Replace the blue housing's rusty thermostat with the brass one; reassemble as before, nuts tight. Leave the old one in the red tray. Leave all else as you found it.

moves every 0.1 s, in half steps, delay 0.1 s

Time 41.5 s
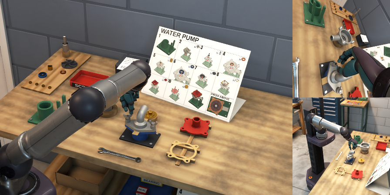C534 R491766628509599495477507597013t515533624i523560625m506562625r490540566l479539559e455686529

R498498494512624486500i500502501
R496494496512600484500
R496492494510580484500
R496492496508570484500
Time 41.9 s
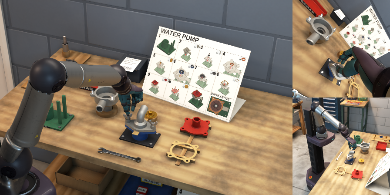C534 R490767628511599493543501590015t515532624i523562626m506562625r490540566l479539559e429672542

R496492496508566484500e422484552
R496494498510566484500
R496494498510566484500
R496496498510566482500
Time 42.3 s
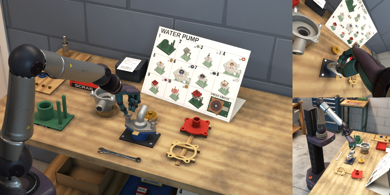C534 R490766627517598492573493568015t515532624i523562626m506562625r490540566l479539559e419670550

R498494500510568482500
R498496498516582480500
R498498500524608480500
R496498500530630478500
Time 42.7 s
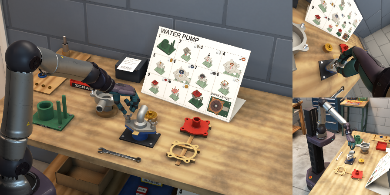C534 R490766627522597490593482533015t515532624i523562626m506562625r490540566l479539559e418671557

R494500500536646480500
R492500500538652484500
R492502498538654488500
R492502498532628494500
